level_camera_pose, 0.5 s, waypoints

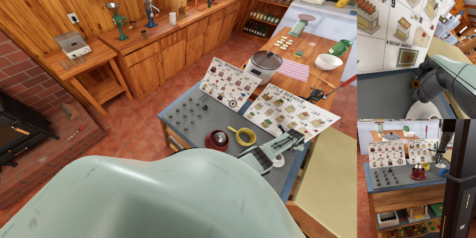R 734 821 271, 0 100 0, 100 0 0, 28, tips 20 34 148, 31 80 150, 8 81 150, -13 49 72. Base. Camera 852, 0 85 52, 100 0 0
R684705318500600500600500500028t500500500i500500500m500500500r500500500 B500500500

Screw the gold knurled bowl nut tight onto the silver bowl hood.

R684698318500600500600500500013t500508498i499496499m500496499r500501497
